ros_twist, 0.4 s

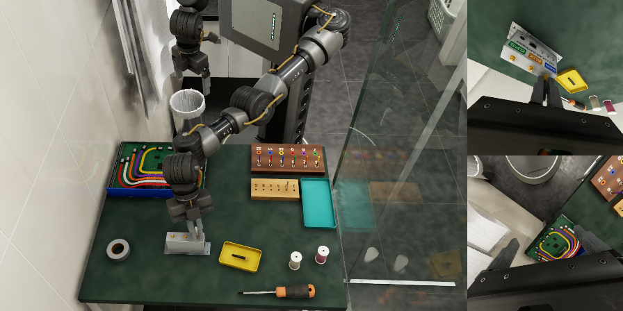R 456 12 235, 0 0 -100, 0 100 0, 110. L 778 331 90, 18 34 -92, -89 46 0, 8. Camera 1111 763 1077, -47 -42 -77, -66 75 0

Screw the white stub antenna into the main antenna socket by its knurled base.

right_twist: {linear: {x: 0.000, y: 0.000, z: 0.000}, angular: {x: 0.00, y: 0.00, z: 0.00}}
right_gripper: {position: 0.110}
left_twist: {linear: {x: 0.001, y: 0.003, z: 0.000}, angular: {x: -0.01, y: 0.00, z: -1.03}}
left_gripper: {position: 0.000}
